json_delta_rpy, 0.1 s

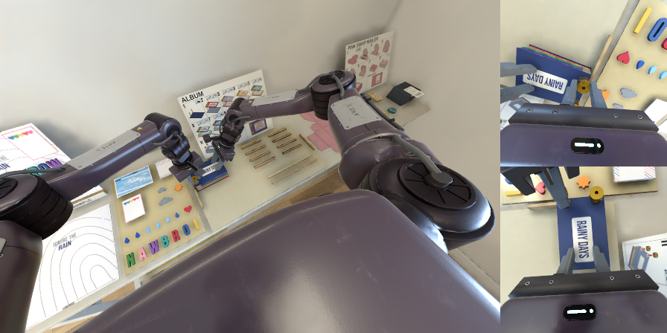R 540 -112 70, 0 50 -86, 100 0 0, 34. L 508 -4 88, -1 0 -100, -28 96 1, 24. Base. Head -31 58. Camera 115 -37 701, 45 -27 -85, -51 -86 0

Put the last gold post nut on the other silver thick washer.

{"left": {"position": {"x": -0.1, "y": 0.4, "z": -0.5}, "grip": 0.00}}
